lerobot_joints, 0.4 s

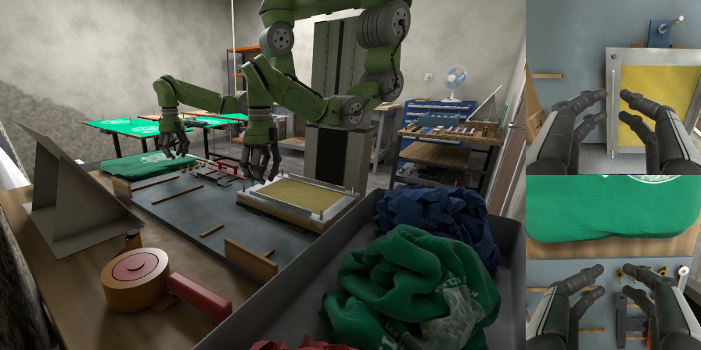R joints 32 -12 68 53 126 139 -86, 441 -422 95, 0 0 -100, -100 -1 0, 25, tips 18 -21 147, 18 21 147, -18 21 147, -18 -21 147. L joints -19 -10 63 63 112 156 131, 476 65 122, -1 1 -100, -100 0 1, 17, tips 18 16 146, 18 -17 146, -18 -17 146, -18 16 146. Torso joints 748. Base. Camera 960 490 356, -71 -62 -33, -65 76 -1
{"right_j1.pos": 31.9, "right_j2.pos": -12.3, "right_j3.pos": 67.6, "right_j4.pos": 53.3, "right_j5.pos": 126.4, "right_j6.pos": 139.5, "right_j7.pos": -86.1, "right_grip.pos": 20, "right_thumb_x.pos": 18.4, "right_thumb_y.pos": -20.7, "right_thumb_z.pos": 146.8, "right_index_x.pos": 18.4, "right_index_y.pos": 20.7, "right_index_z.pos": 146.6, "right_middle_x.pos": -18.4, "right_middle_y.pos": 21.0, "right_middle_z.pos": 146.8, "right_ring_x.pos": -18.4, "right_ring_y.pos": -21.0, "right_ring_z.pos": 146.8, "left_j1.pos": -18.7, "left_j2.pos": -9.8, "left_j3.pos": 62.5, "left_j4.pos": 62.9, "left_j5.pos": 112.3, "left_j6.pos": 156.4, "left_j7.pos": 131.0, "left_grip.pos": 13, "left_thumb_x.pos": 18.4, "left_thumb_y.pos": 16.2, "left_thumb_z.pos": 146.3, "left_index_x.pos": 18.4, "left_index_y.pos": -16.6, "left_index_z.pos": 146.2, "left_middle_x.pos": -18.4, "left_middle_y.pos": -16.5, "left_middle_z.pos": 146.0, "left_ring_x.pos": -18.4, "left_ring_y.pos": 16.0, "left_ring_z.pos": 146.3, "t1.pos": 748.4, "forward.pos": 0.0, "left.pos": 0.0, "turn_left.pos": 0.0}

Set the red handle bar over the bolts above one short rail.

{"right_j1.pos": 31.5, "right_j2.pos": -14.4, "right_j3.pos": 69.2, "right_j4.pos": 54.6, "right_j5.pos": 125.7, "right_j6.pos": 140.3, "right_j7.pos": -86.4, "right_grip.pos": 20, "right_thumb_x.pos": 18.4, "right_thumb_y.pos": -20.9, "right_thumb_z.pos": 146.8, "right_index_x.pos": 18.4, "right_index_y.pos": 21.4, "right_index_z.pos": 146.9, "right_middle_x.pos": -18.4, "right_middle_y.pos": 21.1, "right_middle_z.pos": 147.1, "right_ring_x.pos": -18.4, "right_ring_y.pos": -21.2, "right_ring_z.pos": 147.1, "left_j1.pos": -17.8, "left_j2.pos": -11.8, "left_j3.pos": 63.7, "left_j4.pos": 64.2, "left_j5.pos": 112.6, "left_j6.pos": 156.7, "left_j7.pos": 130.1, "left_grip.pos": 13, "left_thumb_x.pos": 18.4, "left_thumb_y.pos": 15.9, "left_thumb_z.pos": 146.3, "left_index_x.pos": 18.4, "left_index_y.pos": -17.5, "left_index_z.pos": 146.5, "left_middle_x.pos": -18.4, "left_middle_y.pos": -17.1, "left_middle_z.pos": 146.0, "left_ring_x.pos": -18.4, "left_ring_y.pos": 16.1, "left_ring_z.pos": 146.3, "t1.pos": 748.4, "forward.pos": -24.3, "left.pos": 33.8, "turn_left.pos": 0.0}
